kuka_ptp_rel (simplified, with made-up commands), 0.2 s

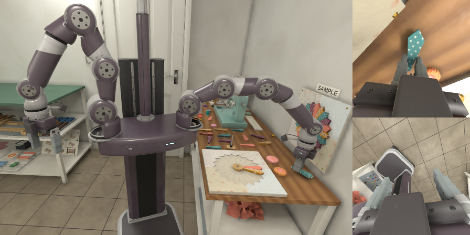R joints 81 -10 19 139 0 33 -48, 93 -392 197, 0 -1 -100, -56 -83 0, 94. L joints 63 59 16 57 -4 46 -40, 293 670 35, -3 6 -100, 35 -93 -7, 19. Torso joints 677. Base. Camera 801 -123 576, -88 29 -38, 30 95 3

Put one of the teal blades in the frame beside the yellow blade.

L: PTP_REL {A1 -0.63, A2 -7.31, A3 2.80, A4 6.79, A5 -0.27, A6 -2.31, A7 2.12}
L: GRIP(13.1)
